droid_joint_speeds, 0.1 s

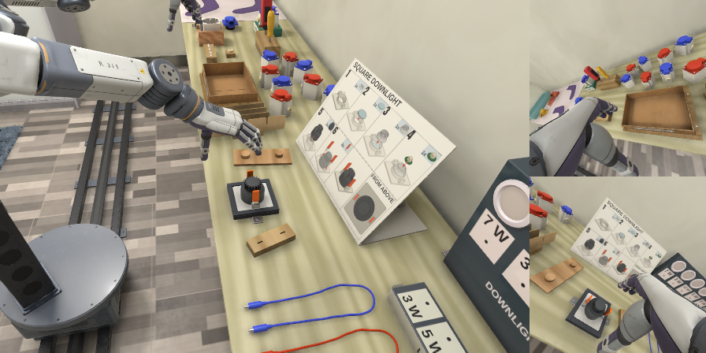R joints 53 122 -79 126 43 -36 74, 344 -580 973, 12 -8 -99, 82 -55 14, 96, tips 15 -12 123, 21 105 124, 4 106 125, -13 107 121, -28 104 102. L joints 75 2 -60 81 34 -99 60, 621 -67 1056, 0 0 -100, -100 0 0, 96, tips 15 12 123, 21 -106 124, 4 -106 125, -13 -107 122, -28 -104 102. Torso joints 698. Base. Camera -83 -1058 1468, 56 49 -67, 68 -73 4

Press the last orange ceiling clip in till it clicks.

done
